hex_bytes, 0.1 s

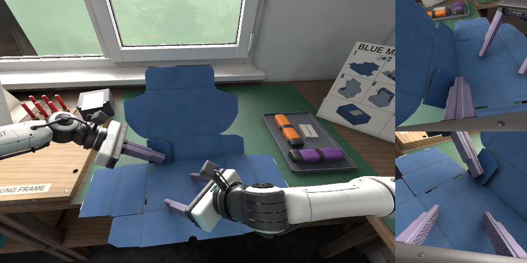R -42 449 241, -57 67 47, 64 0 77, 91. L -118 433 338, 81 57 9, 11 0 -99, 0. Base. Head -5 43. Camera 1229, 0 69 73, 100 0 0

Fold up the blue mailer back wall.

80080080080080080049A7FC854743800800800FFF800800800800800
